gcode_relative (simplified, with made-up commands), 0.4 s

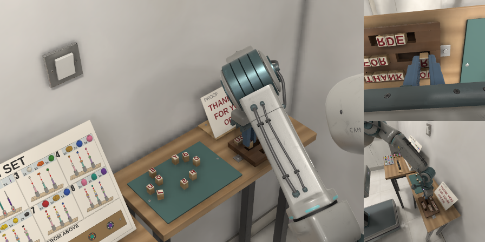R 570 -310 43, -1 0 -100, 2 100 0, 14. Base. Camera -171 533 1056, 59 -48 -64, -65 -76 -3

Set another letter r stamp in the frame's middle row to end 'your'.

G91 G1 X0.4 Y1.5 Z-10.1 A0.0 B0.1 C-0.5 S0.0
